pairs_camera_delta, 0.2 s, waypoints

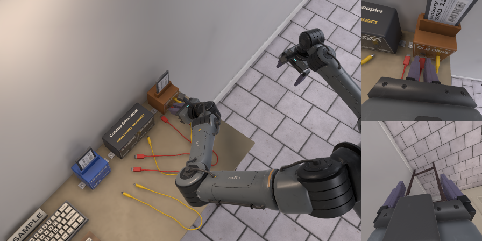R 439 -191 1457, -12 46 88, 59 74 -31, 94. L -25 -46 1438, -60 -10 79, 62 -68 38, 16. Base. Camera 2144, 2 -48 -88

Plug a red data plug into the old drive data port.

R: position x=+0 y=+0 z=+0 | L: position x=-3 y=-3 z=+1 grip=-16 | base forward=+0 left=+0 turn_left=+0.0
